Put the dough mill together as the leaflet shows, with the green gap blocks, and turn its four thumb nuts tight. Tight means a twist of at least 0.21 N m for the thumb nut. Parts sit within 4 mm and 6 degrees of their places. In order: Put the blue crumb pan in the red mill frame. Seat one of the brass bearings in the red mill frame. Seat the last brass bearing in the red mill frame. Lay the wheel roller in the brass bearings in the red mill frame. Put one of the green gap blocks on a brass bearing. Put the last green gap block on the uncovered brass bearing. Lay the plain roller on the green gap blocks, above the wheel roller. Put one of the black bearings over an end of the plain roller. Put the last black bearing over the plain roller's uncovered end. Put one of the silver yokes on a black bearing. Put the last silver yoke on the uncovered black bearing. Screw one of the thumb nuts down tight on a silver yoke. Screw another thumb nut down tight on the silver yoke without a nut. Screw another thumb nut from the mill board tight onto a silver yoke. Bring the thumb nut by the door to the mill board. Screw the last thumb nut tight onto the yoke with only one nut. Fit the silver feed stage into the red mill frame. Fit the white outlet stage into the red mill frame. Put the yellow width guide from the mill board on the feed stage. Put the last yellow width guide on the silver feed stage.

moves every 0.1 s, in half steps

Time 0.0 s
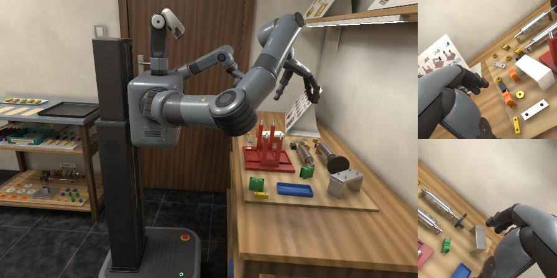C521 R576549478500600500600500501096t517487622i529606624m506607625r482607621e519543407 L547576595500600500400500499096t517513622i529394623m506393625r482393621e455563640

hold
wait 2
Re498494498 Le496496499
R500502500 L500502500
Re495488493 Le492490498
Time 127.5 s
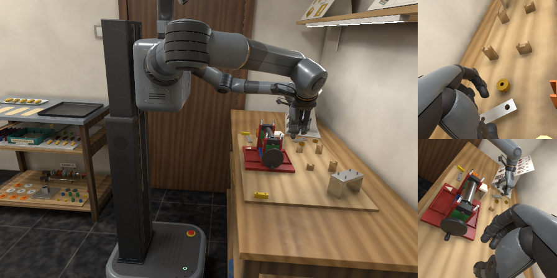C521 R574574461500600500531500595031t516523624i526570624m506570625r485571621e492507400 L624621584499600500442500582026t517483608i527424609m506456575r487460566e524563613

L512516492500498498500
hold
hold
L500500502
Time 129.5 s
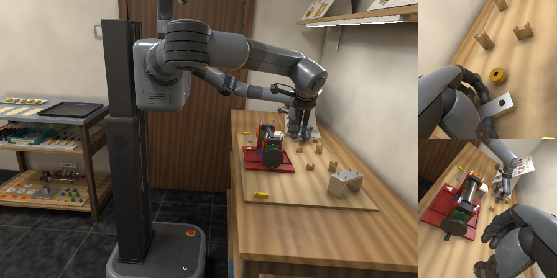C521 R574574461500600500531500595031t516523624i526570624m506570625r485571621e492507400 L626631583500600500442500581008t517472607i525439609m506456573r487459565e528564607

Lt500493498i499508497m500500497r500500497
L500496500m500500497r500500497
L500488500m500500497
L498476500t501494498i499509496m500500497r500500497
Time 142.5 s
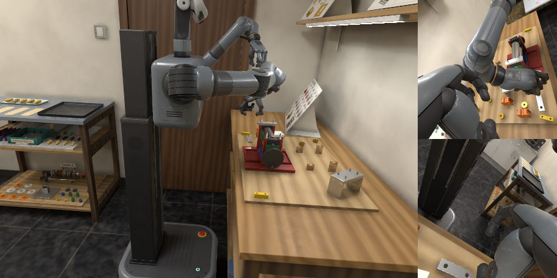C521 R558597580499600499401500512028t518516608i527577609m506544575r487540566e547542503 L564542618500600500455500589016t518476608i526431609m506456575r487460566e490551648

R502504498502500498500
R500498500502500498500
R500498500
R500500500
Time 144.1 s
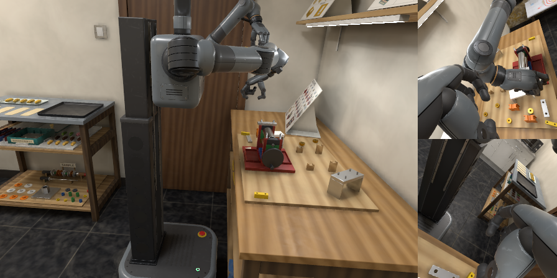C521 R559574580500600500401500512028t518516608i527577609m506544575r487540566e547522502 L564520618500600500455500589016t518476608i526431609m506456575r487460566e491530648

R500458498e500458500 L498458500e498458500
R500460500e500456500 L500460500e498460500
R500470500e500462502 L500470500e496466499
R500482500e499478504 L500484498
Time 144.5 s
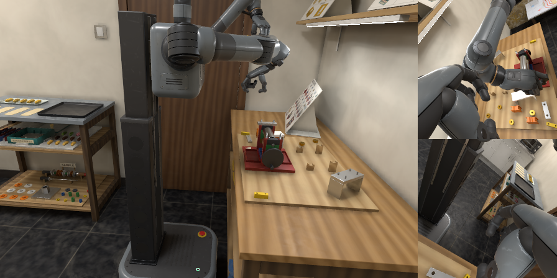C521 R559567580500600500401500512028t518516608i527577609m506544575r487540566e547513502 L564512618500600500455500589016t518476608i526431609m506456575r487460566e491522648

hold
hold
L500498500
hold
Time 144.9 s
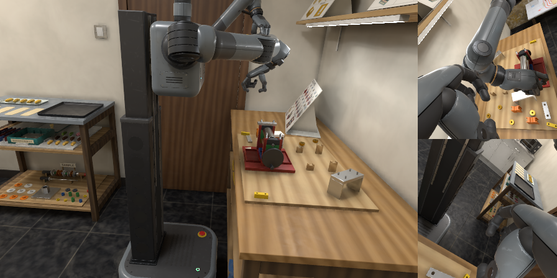C521 R559567580500600500401500512028t518516608i527577609m506544575r487540566e547512503 L564512618500600500455500589016t518476608i526431609m506456575r487460566e490521648

hold
B495500500
B483500500
B467500500
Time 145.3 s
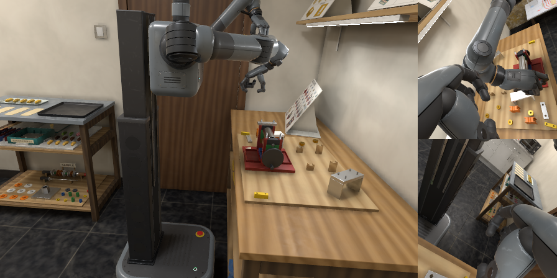C521 R556567581499600500401499512028t518516608i527577609m506544575r487540566e544512503 L561513618499600500455500589016t518476608i526431609m506456575r487460566e487521648

B454500500
R484494500 B448500500
B450500500
B459500500
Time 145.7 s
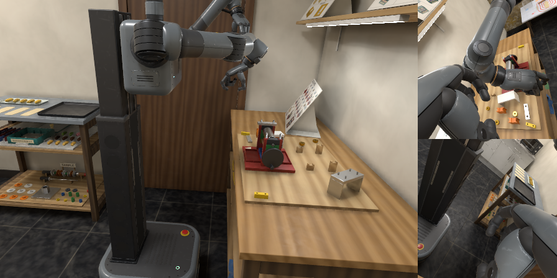C521 R531566582501600500401501512028t518516608i527577609m506544575r487540566e524512504 L537511620501600500455500589016t518476608i526431609m506456575r487460566e467521649

B474500500
B490500499
hold
hold
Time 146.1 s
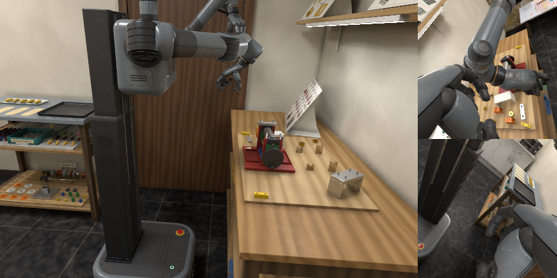C521 R529567582500600500401500512028t518516608i527577609m506544575r487540566e517512504 L535512620500600500455500589016t518476608i526431609m506456575r487460566e460521650

hold
hold
hold
hold
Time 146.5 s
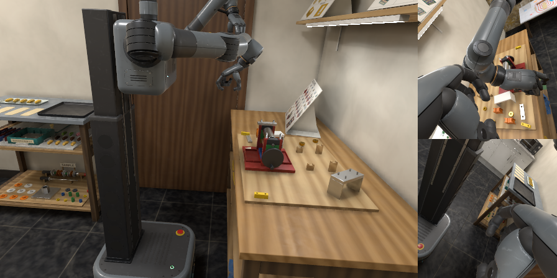C521 R528567582500600500401500512028t518516608i527577609m506544575r487540566e517512504 L534512620500600500455500589016t518476608i526431609m506456575r487460566e461521650

hold
hold
hold
R503500488500506500500e511492480 L501512494500496500500t500504500i501496500
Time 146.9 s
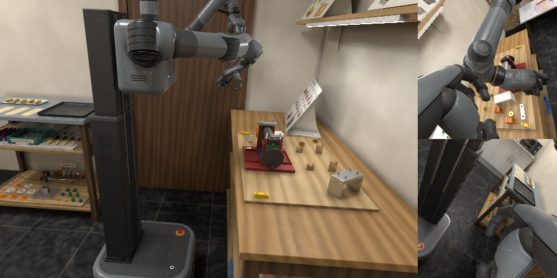C521 R529567582500600500401500512028t518516608i527577609m506544575r487540566e517512504 L534512620500600500455500589016t518476608i526431609m506456575r487460566e461521650

R508500473500512500500e522490456 L505530489500490500500t500508501i501492500
R520502449500520500500 L513554478500482500500
R528504429500528500500 L517574471500476500500t500505500
R535506407500538500500 L521594464500470500500t500502499
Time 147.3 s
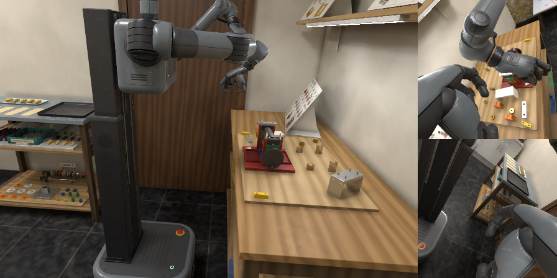C521 R533568570501600500404501529028t518516608i527577609m506544575r487540566e523511489 L537526615500600500442500582028t518484609i527423609m506456575r487460566e457527649

R540504394502544502500e526500358 L524606458500466500500
R542504386502546502500 L524614456500464500500e455538490
R542504385500548502500 L524614458500462498500
R542504384500548500500 L523614460500462498500
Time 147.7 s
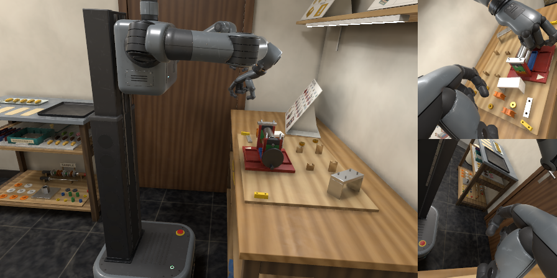C521 R542569546501600500421500561028t518516608i527577609m506544575r487540566e526511459 L542550606499600500422499563028t518485608i527423609m506456575r487460566e448535647

R542508384500548500500 L524616458500464498500
R544506385500548502500e460492384 L524616458500464498500
R544506385500548502500e456486396 L524616458500462498500e494504499
R544506385500548502500e448486404 L523616460500462498500e510528490
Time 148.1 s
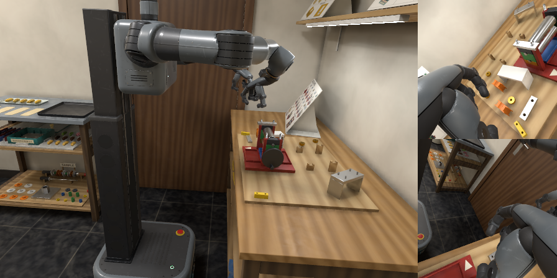C521 R551570521500600500447500585028t518516608i527577609m506544575r487540566e518510434 L547574597499600500408499540028t518485608i527423609m506456575r487460566e445537646

R542508384500548500500e444488413 L523616462500462498500e521554480
R542508385500548500500e441488423 L525616463500462498500e524574468
R542506385500548500500e441488433 L525618463500462498500e523586454
R544506385500548500500e441488442 L525618463500462498500
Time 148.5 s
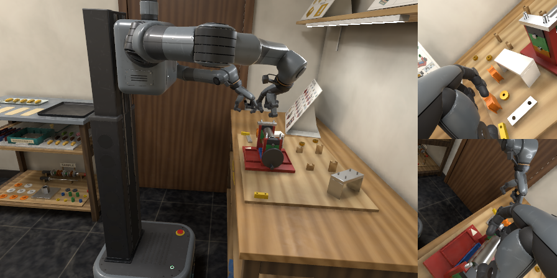C521 R560572496500600501481500598028t518516608i527577609m506544575r487540566e506507416 L552598588499600500401499513028t518485608i527423609m506456575r487460566e450551639

R544506385500548500500e444488450 L523616462500464498500
R542506386500546502500e450490460 L521604464500466500500
R541506390500546500500e454488467 L519588469500472500500
R536506404500540500500 L513566478502480498500
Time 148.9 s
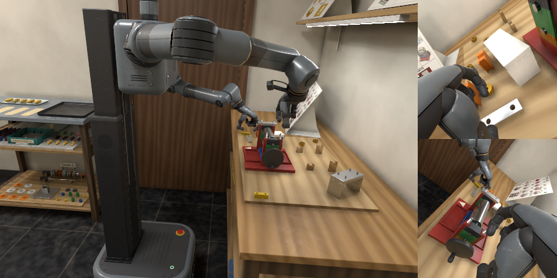C521 R569573472500600501516499599028t518516608i527577609m506544575r487540566e495505407 L557619580499600500400499491028t518485608i527423609m506456575r487460566e454567626

R530504421498532500500 L509542488502486498500
R521502445498524500500 L503520495
R512502466500516500500
R505500485500508500500 L500502502
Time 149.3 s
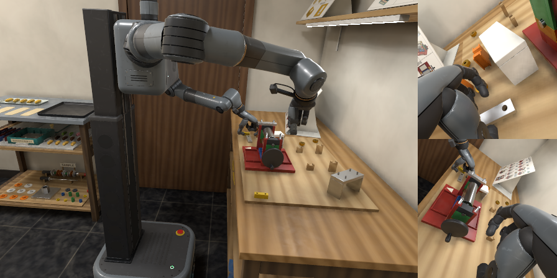C521 R573574461500600501531500595028t518516608i527577609m506544575r487540566e490504404 L557622579500600500401500487028t518485608i527423609m506456575r487460566e455571621

hold
hold
hold
L500510500t500495500i500505500
L502522500
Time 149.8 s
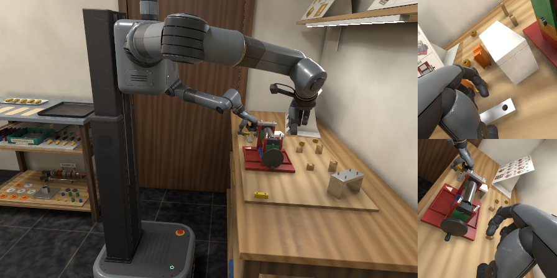C521 R573574461500600500531500595028t518516608i527577609m506544575r487540566e490504404 L557623579500600500401500487027t518484608i527424609m506456575r487460566e455571621

L502528500i500505500
L502528502t500497500i500505500
L500520500i500505500
L500512500t500498500i500505500
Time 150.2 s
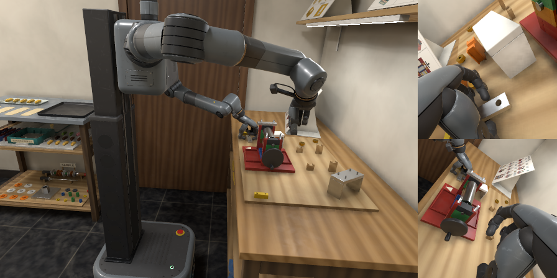C521 R573574461500600500531500595028t518516608i527577609m506544575r487540566e490504404 L558629579500600500401500487018t518479608i526431609m506456575r487460566e455572620

L500506500t500497500i500505500
Lt500497500i500505500
Lt500496500i500505500
Lt500496500i500505500
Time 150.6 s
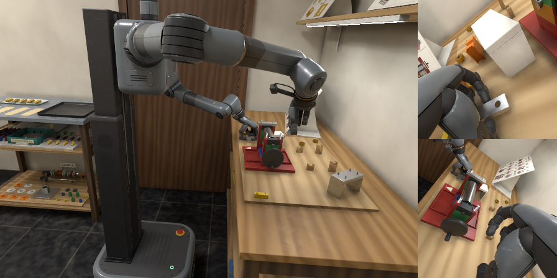C521 R573574461500600500531500595028t518516608i527577609m506544575r487540566e490504404 L558630579500600500401500487012t518475608i525437609m506456575r487460566e455572620

Lt500496500i500505500
Lt500501499i500501499
Lt500498499i500503498m500500499
Lt500495498i499505497m500500497r500500497
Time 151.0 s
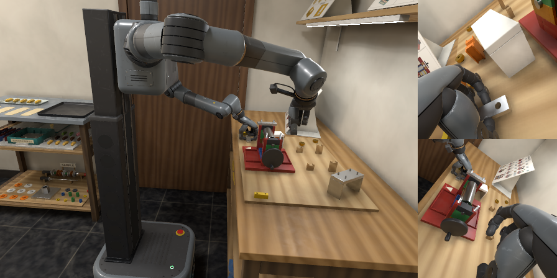C521 R573574461500600500531500595028t518516608i527577609m506544575r487540566e490504404 L558630579500600500401500487010t518474608i525439609m506456575r487460566e454572620

Lt501492498i500507497
Lt501494498m500500497r500500497
L500496500t501493497i499509496m500500497r500500497
L500488500t501493498m500500497r500500497
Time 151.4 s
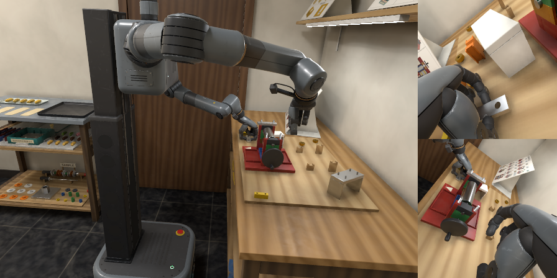C521 R573574461500600500531500595028t518516608i527577609m506544575r487540566e490504404 L558629579500600500401500487008t517472607i525439609m506456571r487460563e454572620

L500476500m500500497r500500497
L498460500m500500497r500500497
L498432498
L497408493500502500500m500500497r500499498
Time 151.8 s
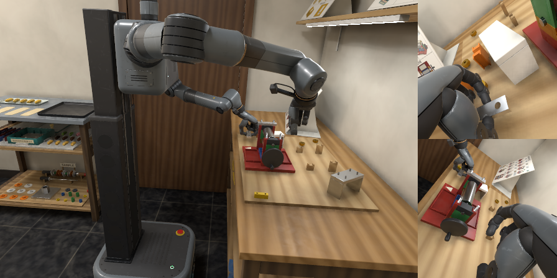C521 R573574461500600500531500595028t518516608i527577609m506544575r487540566e490504404 L557621579500600500401500487008t517472608i525439609m506456567r487460559e455571621

L488398479500510500500e515480524
L478402462500520502500
L463426438500534502500m500499498r500499499
L451450417500544502500
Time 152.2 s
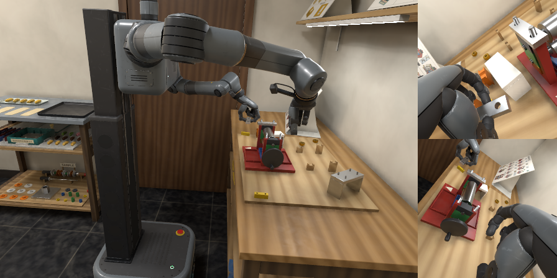C521 R573574461500600500531500595028t518516608i527577609m506544575r487540566e490504404 L553601571500600500400500501008t517472608i525439609m506456565r487458558e457567626

L441468405500552502500
L441476397500556500500
L448480394500560500500
L460480395500560502500
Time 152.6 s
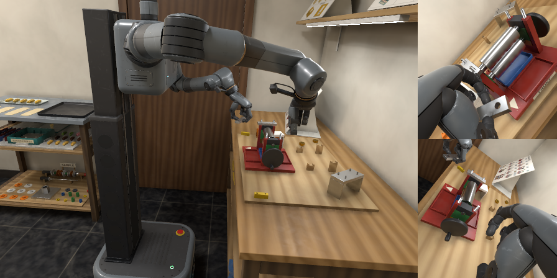C521 R573574461500600500531500595028t518516608i527577609m506544575r487540566e490504404 L541595550501600501408500540008t517472608i525439609m506455563r487458557e461566627

L483478396500560502500
L507478397498560502500
L535476401498560502500
L556476406498560502500
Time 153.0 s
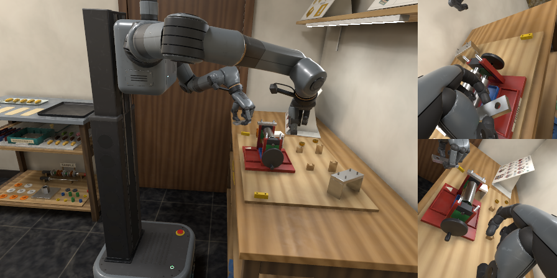C521 R573574461500600500531500595028t518516608i527577609m506544575r487540566e490504404 L541590529500600501435500576008t517472608i525439609m506455563r487458557e481566621

L574474408498560502500
L583474412498558502500
L582474420496552501500
L572478428496546499500
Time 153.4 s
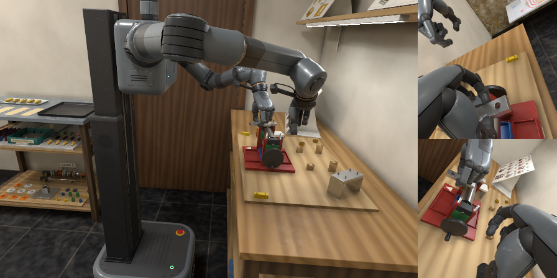C521 R573574461500600500531500595028t518516608i527577609m506544575r487540566e490504404 L557586510499600501472499596008t517472608i525439609m506455563r487458557e506558607

L556486443496536499500
L540496460498526500500
L524512477498514500500
L512524490498506500500
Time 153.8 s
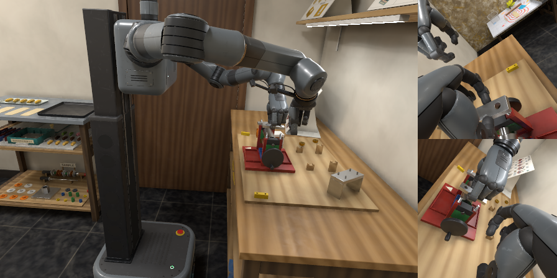C521 R573574461500600500531500595028t518516608i527577609m506544575r487540566e490504404 L566586501499600501492499600008t517472608i525439609m506455563r487458557e515553597

L504520499
hold
hold
hold
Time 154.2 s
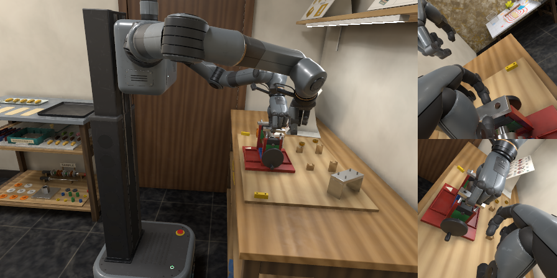C521 R573574461500600500531500595028t518516608i527577609m506544575r487540566e490504404 L566588501499600500493500600008t517472608i525439609m506455563r487458557e515554596

L499502496495490497500
L500504492491484496500
L499506496493488496500
L500506498
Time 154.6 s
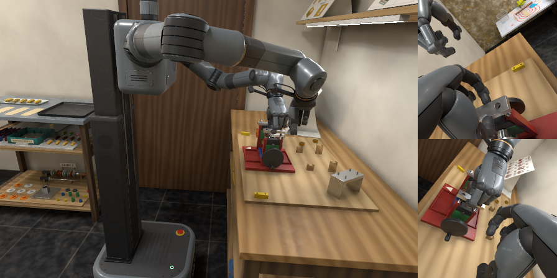C521 R573574461500600500531500595028t518516608i527577609m506544575r487540566e490504404 L566589499502600495485505599008t517472608i525439609m506455563r487458557e513556597

L500508500500500500500
L500510500
L500508500
hold
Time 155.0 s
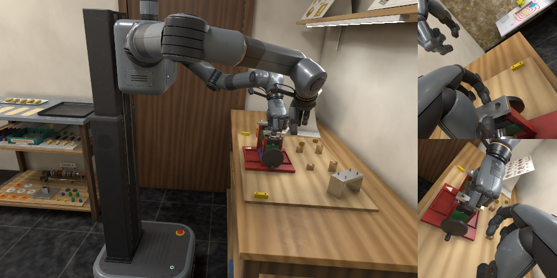C521 R573574461500600500531500595028t518516608i527577609m506544575r487540566e490504404 L567591499502600495485505599008t517472608i525439609m506455563r487458557e512557597

hold
hold
L500506500
L500512500
L500516500
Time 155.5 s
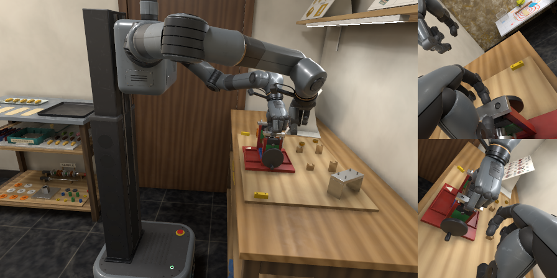C521 R573574461500600500531500595028t518516608i527577609m506544575r487540566e490504404 L567592499502600496485505599008t517472608i525439609m506455563r487458557e512557597

L500514502
L500514502
L500514500
hold
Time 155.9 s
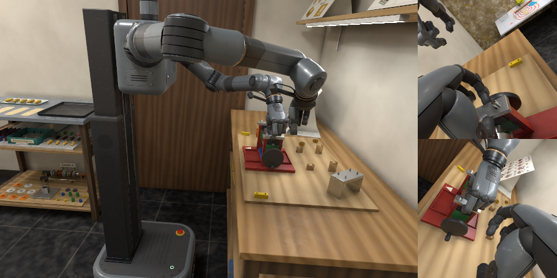C521 R573574461500600500531500595028t518516608i527577609m506544575r487540566e490504404 L567595499502600495485505599008t517472608i525439609m506455563r487458557e511558597

L500502500
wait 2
Lt501497499i499505498
L500500500t500500501i500501500
L500498500t500501500i500499500
L500496500t500502500i500498500
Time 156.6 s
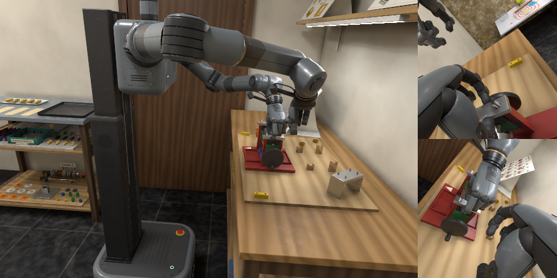C521 R573574461500600500531500595028t518516608i527577609m506544575r487540566e490504404 L567595499502600496485505599010t517473608i525438610m506455563r487458557e511558597

L500488500t500503500i500498499
L500476500t500503501i500497500
L498460500t500505500i500493500m500501504r500501503
L498452500t501502500i501495500m500500506r500501505
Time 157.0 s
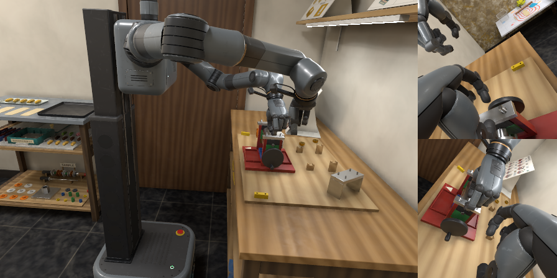C521 R573574461500600500531500595028t518516608i527577609m506544575r487540566e490504404 L566589499502600495485505599016t517477608i526433610m506456565r487459559e512557597

L500458500t500500499m500500506r500501505
L500470500t500499499m500500506r500501506
L500484500m500501505r500501505
Lm500501504
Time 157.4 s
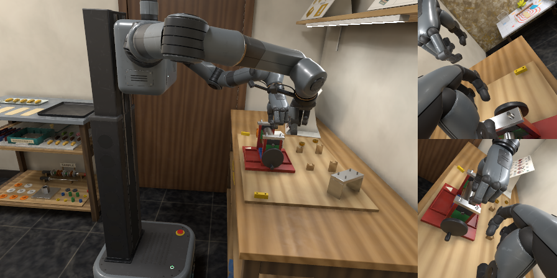C521 R573574461500600500531500595028t518516608i527577609m506544575r487540566e490504404 L567584499502600496485505599016t517477607i526431609m506456573r487460566e514555597

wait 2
Lt500500502i500499502m500500502
Lt500505508i501491510m500499512
Lt500518515i502477515m500490532
Lt500529513i502470511m500462545
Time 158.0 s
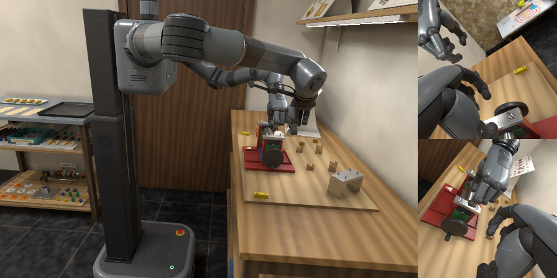C521 R573574461500600500531500595028t518516608i527577609m506544575r487540566e490504404 L567584499502600496485505599028t517483616i527420620m506456589r487460566e514555597

Lt500529506i502477504m500440536
Lm500455518
Li500496500m500473502
Lt500504499i500496499m500488499
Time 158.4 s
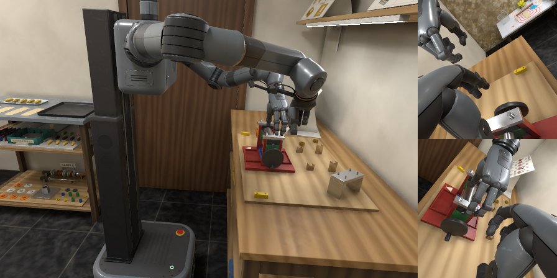C521 R573574461500600500531500595028t518516608i527577609m506544575r487540566e490504404 L567584499502600496485505599095t517511622i529397624m506401625r487460566e514555597

hold
Lt500499501i500501500m500501500
L500490500t500487502i500505501m500509500
L503476505t500482502i499509500m500512500
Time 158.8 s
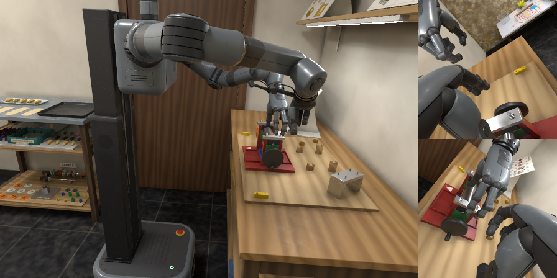C521 R573574461500600500531500595028t518516608i527577609m506544575r487540566e490504404 L567583499502600495485505599094t517509623i528400625m506398624r487460566e514555597

L514478518500498500500t500485501i499509499m500512500
L529492537500496500500t500489500m500512500
L548508560502492500500t500489500i499507499m500512500
L564520578502490500500t500493500i499510500m500512500
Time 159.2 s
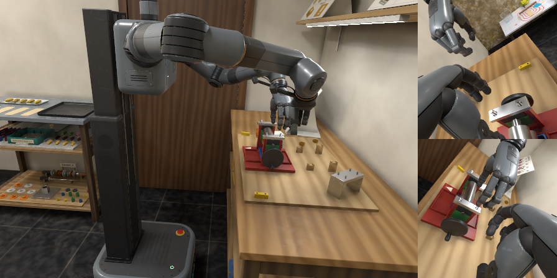C521 R573574461500600500531500595028t518516608i527577609m506544575r487540566e490504404 L573581507502600496482504598063t517491624i527410625m506413624r487460566e514553600

L572528590500490500500t500494500i499511500m500505500
L573530596500490500500i500505500m500504500
L570530600502488500500t500501500i500499500m500501500
L563530602502488500500t500497500i500501500m500504500r500500499
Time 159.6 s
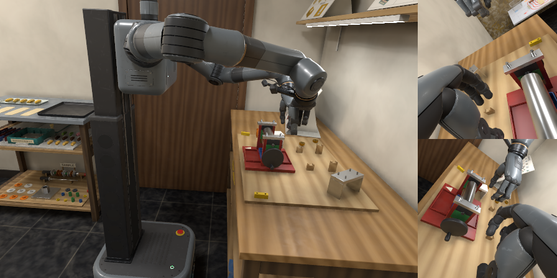C521 R573574461500600500531500595028t518516608i527577609m506544575r487540566e490504404 L588588527501600497475503597050t517486624i527419625m506420625r487460566e513551606

L556530607502488500500t500499500i500503500m500501500r500500501
L547528611502488500500t500496500i500503500m500502500r500499500
L538528615502488500500t501492499i500505500m500504499r500499498
L528528619502488500500t500501500i500501500m500499500r500500501
